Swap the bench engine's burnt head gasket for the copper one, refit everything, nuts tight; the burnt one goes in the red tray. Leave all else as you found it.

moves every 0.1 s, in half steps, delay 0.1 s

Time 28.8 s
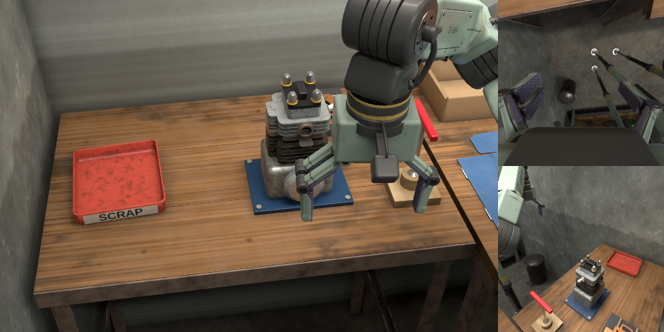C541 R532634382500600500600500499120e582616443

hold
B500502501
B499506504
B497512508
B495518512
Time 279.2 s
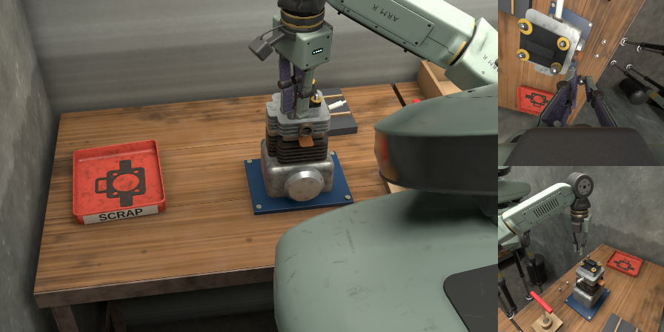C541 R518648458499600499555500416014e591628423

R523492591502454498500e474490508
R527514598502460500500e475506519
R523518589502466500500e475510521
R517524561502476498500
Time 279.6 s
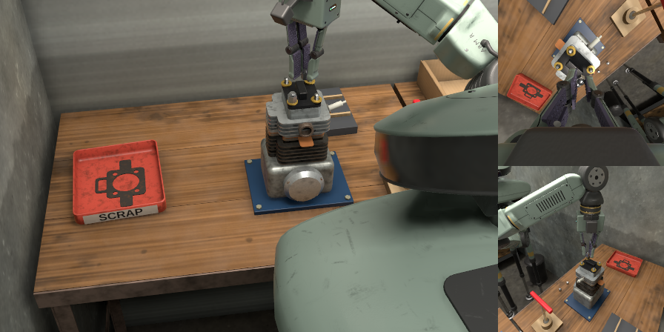C541 R522643475500600499579500439014e585624425

R508526530502488498500
R504520511
hold
R500502502500500500500
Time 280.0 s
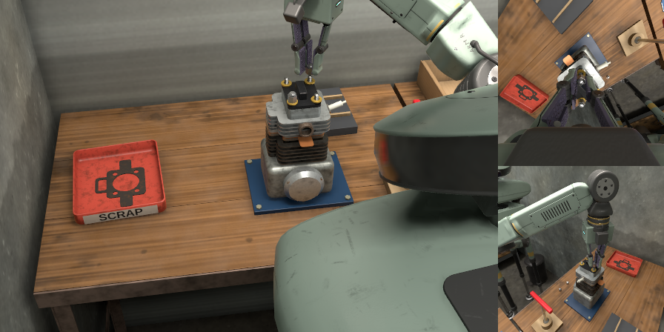C541 R525648484500600500586500449014e583627427

hold
R500502500500498500500
R500506500500486500500
R500510500500474500500
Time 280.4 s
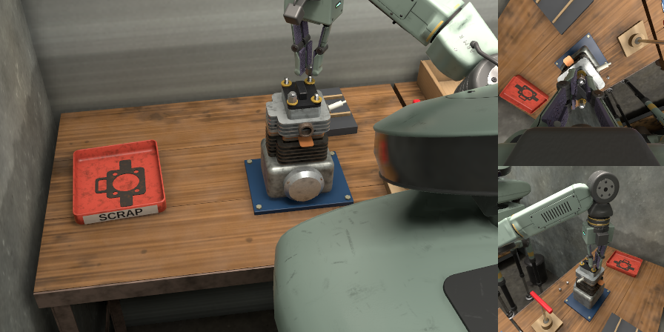C541 R525648484500600500586500449014e583627427

R500510500500466500500
R500510498500462500500
R500508498500460500500
R502506500500462500500
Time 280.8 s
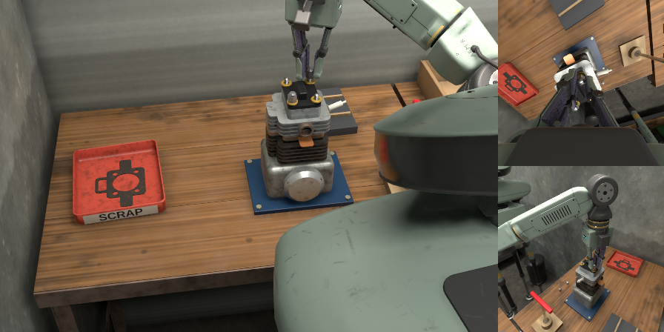C541 R525650484500600500596500471014e584629428

R500504500500476500500
hold
hold
R500504500498518500500
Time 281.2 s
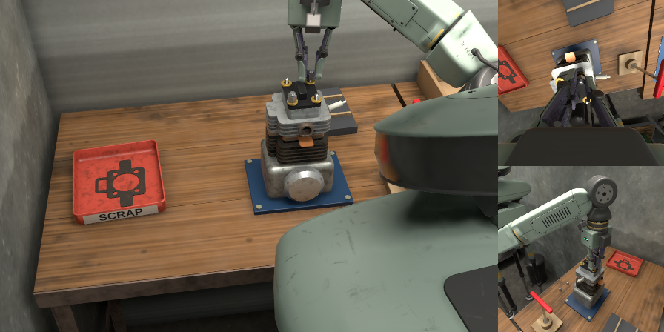C541 R525651484500600501599500488013e584631429

R500504500498542500500
R498504500498574500500
R498504500500600500500
R498504502500614500500
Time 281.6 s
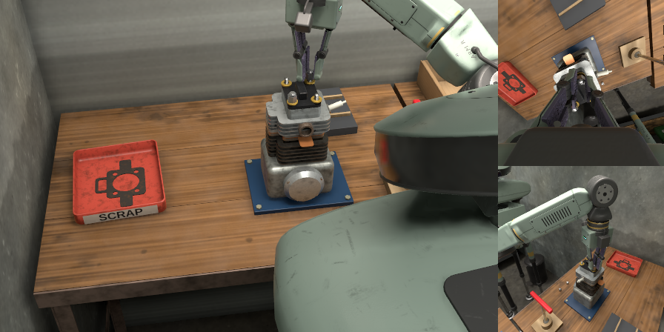C541 R525651484500600500592500461013e584629428

R498504502500614500500
R500504502500614500500e498470481
R499504504500616500500
R499504504500616500500e498484489
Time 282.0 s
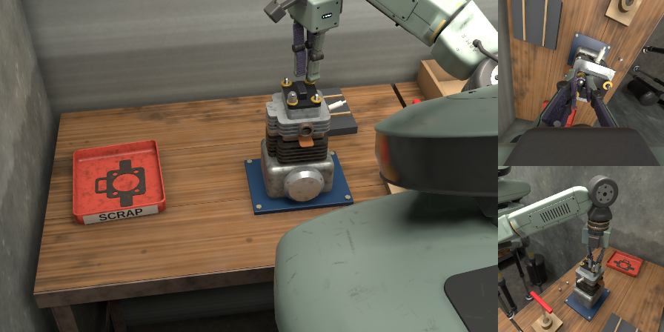C541 R524651484500600500534500406013e584624425

R499504504500616500500e501494496
R499502504500614500500e502502500
R501502504500616500500e502504500
R501502504500612500500e502504500
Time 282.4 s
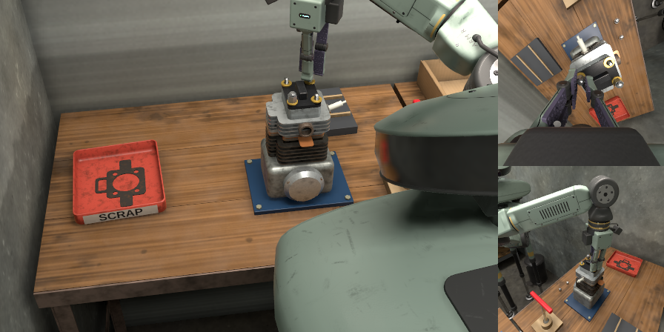C541 R524651484500600500452500412013e583621424

R501502504502614500500e502500498
R503502503502614500500e501494496
R503502503500614500500e502500498
R503502503500614500500e500500500
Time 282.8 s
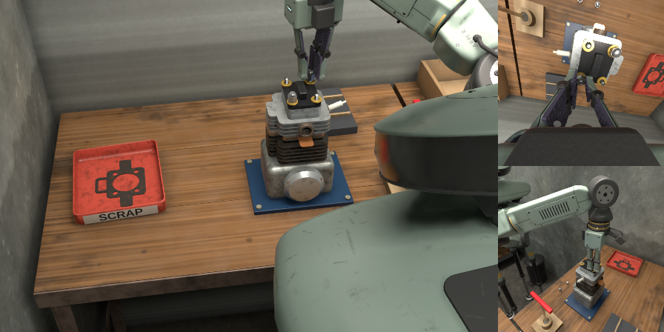C541 R525651485500600500403500476013e583621423

R503502503500618500500e502504502
R504502501500614498500e502500498
R504502501500616498500e502502500
R504502501500616500500
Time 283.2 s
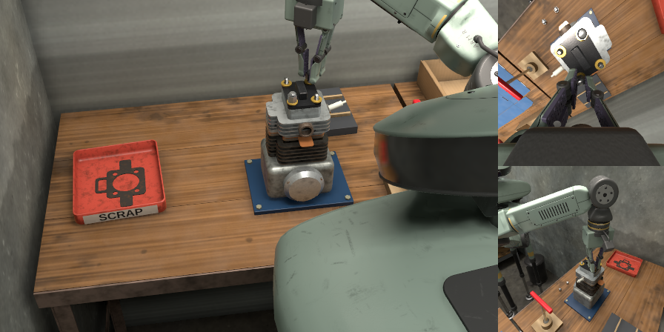C541 R525651485500600500417500556013e584621423

R504502501500616500500e502500498
R504502499500616498500e502498498
R502502498498606498500
R502502498500568500500
